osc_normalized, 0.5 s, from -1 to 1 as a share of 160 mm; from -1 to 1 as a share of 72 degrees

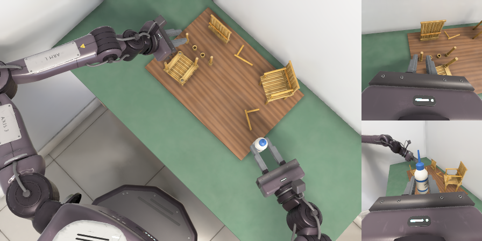R 482 -153 205, 49 85 -18, 87 -50 0, 31. L 660 215 80, 68 -34 -65, -45 -89 0, 22. Base. Camera 234 -62 1330, 17 10 -98, 55 -84 0

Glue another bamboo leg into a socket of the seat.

[0.002, 0.000, -0.001, 0.000, 0.000, 0.000, 0.51, 0.155, -0.074, -0.153, 0.000, 0.000, 0.000, 0.61, 0.000, 0.000, 0.000]
